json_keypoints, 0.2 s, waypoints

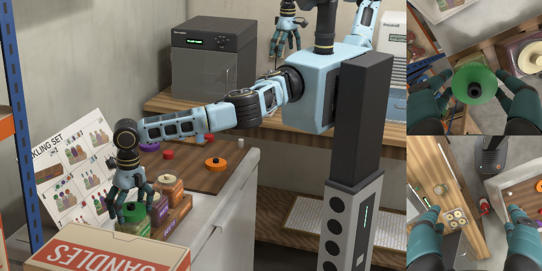R 348 -217 358, 0 0 -100, 0 100 0, 112, tips 19 -66 131, 19 66 131, -19 66 131, -19 -66 131. L 154 744 138, 0 0 -100, -5 -100 0, 73, tips 19 44 131, 19 -45 131, -19 -45 131, -19 44 131. Base. Camera -855 1549 905, 62 -67 -40, -73 -68 0
{"right": {"points": [347.7, -217.5, 478.4, 347.6, -283.3, 358.4, 347.6, -151.6, 358.5], "thumb": [18.6, -65.8, 131.2], "index": [18.6, 65.7, 131.2], "middle": [-18.6, 65.7, 131.2], "ring": [-18.6, -65.7, 131.2]}, "left": {"points": [154.1, 743.6, 257.8, 151.6, 697.2, 137.7, 156.0, 790.4, 137.8], "thumb": [18.9, 44.0, 131.2], "index": [18.6, -45.5, 131.1], "middle": [-18.6, -45.2, 131.0], "ring": [-18.6, 43.9, 131.1]}, "base": [0.0, 0.0, 0.000]}

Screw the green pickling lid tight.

{"right": {"points": [347.0, -218.7, 478.4, 346.9, -284.3, 358.2, 347.1, -152.6, 358.5]}, "left": {"points": [153.3, 742.8, 259.2, 151.0, 694.1, 139.1, 155.3, 791.8, 139.3], "thumb": [18.9, 47.2, 131.1], "index": [18.6, -46.5, 131.1], "middle": [-18.6, -48.2, 130.9], "ring": [-18.6, 47.7, 131.0]}, "base": [0.3, -0.1, -0.001]}
